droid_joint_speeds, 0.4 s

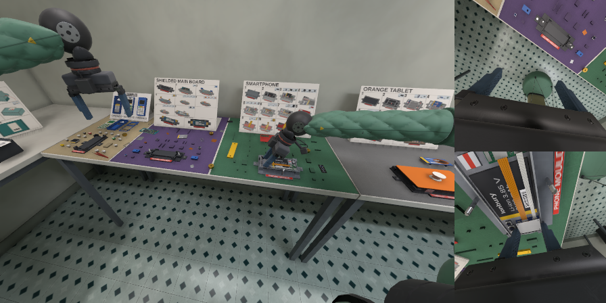R joints 111 71 -118 128 -83 56 -16, 615 -276 40, 14 38 -91, -94 35 0, 43. L joints 111 57 -89 113 -73 102 -122, 670 284 279, 0 0 -100, 0 -100 0, 110. Torso joints 536. Base. Camera 145 -16 486, 78 -14 -61, -17 -98 0

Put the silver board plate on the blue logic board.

[0.00, 0.00, 0.00, 0.00, 0.00, 0.00, 0.00, 0.48, 0.00, 0.00, 0.00, 0.00, 0.00, 0.00, 0.00, 0.00, 0.000, 0.000, 0.000, 0.000]
